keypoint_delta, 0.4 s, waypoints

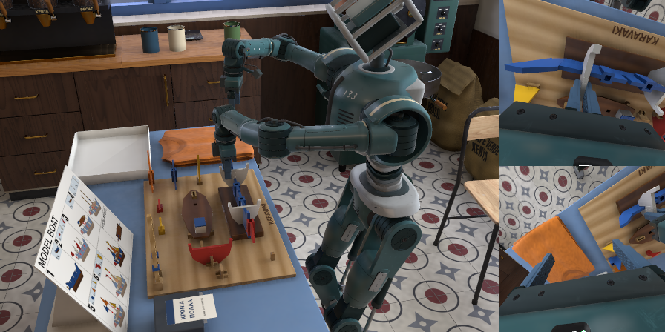R -59 694 1607, -1 100 -1, -11 -1 -99, 110. L -81 836 1394, 1 100 0, 19 0 -98, 7. Base. Camera 1809, -1 50 87, 100 1 0

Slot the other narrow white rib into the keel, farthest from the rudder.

L500510500499501507501501493 B500500500
